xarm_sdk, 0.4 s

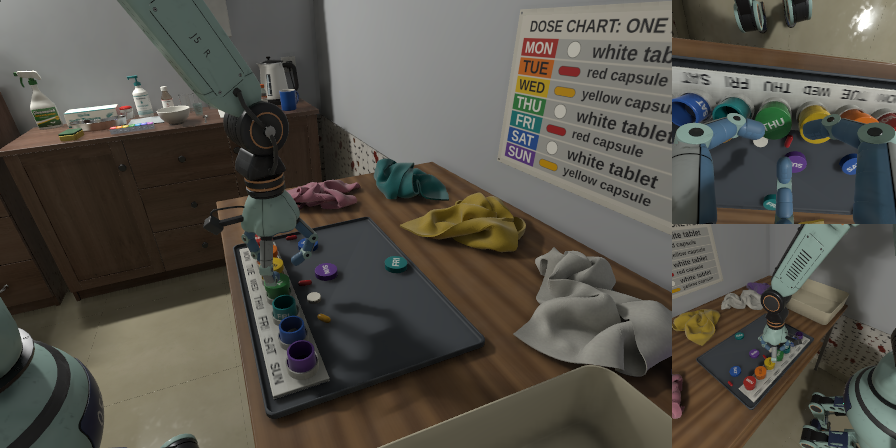R 359 1 842, 0 0 -100, 63 78 0, 46, tips 0 -31 132, 27 15 132, -27 16 132. Camera 157 -511 1220, 47 74 -48, 83 -56 -6
arm.set_servo_cartesian([358.9, 0.6, 841.5, 179.9, 0.2, 140.9])
arm.set_gripper_position(274)
arm.move_thumb(0.0, -31.1, 131.8)
arm.move_index(26.8, 15.1, 131.9)
arm.move_middle(-26.5, 15.7, 131.9)

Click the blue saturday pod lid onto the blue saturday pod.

arm.set_servo_cartesian([423.7, 62.3, 842.6, 179.8, -0.3, 141.4])
arm.set_gripper_position(281)
arm.move_thumb(0.0, -31.9, 132.8)
arm.move_index(26.9, 15.7, 132.4)
arm.move_middle(-27.3, 15.6, 132.9)
